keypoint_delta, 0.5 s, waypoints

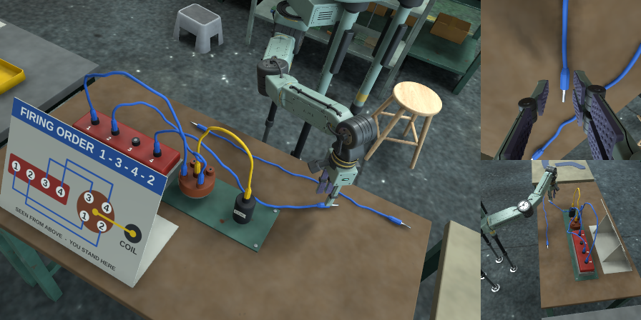R 350 811 590, 4 100 -2, -14 3 99, 32. Base. Camera 1742, 10 76 64, 99 -13 0

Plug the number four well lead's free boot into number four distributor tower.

R499549504505501507509498507 B500500500
